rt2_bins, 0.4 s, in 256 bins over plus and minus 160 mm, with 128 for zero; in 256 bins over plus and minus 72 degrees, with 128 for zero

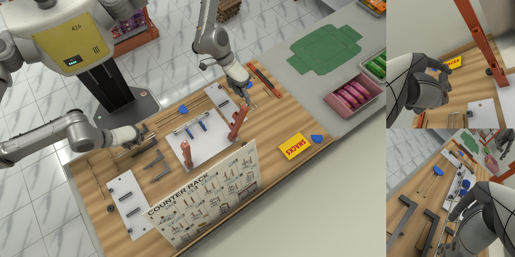R 551 -1 900, 10 2 -100, 5 100 3, 28, tips 14 20 134, 16 81 136, 7 48 68, -11 47 60. L 622 448 968, 10 2 -99, -93 -35 -11, 0, tips 27 -85 102, 31 -118 131, 6 -44 70, -11 -41 63. Base. Camera 920 67 1701, -33 19 -92, 54 84 -2

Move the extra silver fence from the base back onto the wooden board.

0 134 61 118 129 157 128 223 128 128 128 128 128 128 128 128 128 128 128 128 128 128 128 128 128 128 255 128 128 128 128 128 128 128 128 128 128 128 128 128 128 128
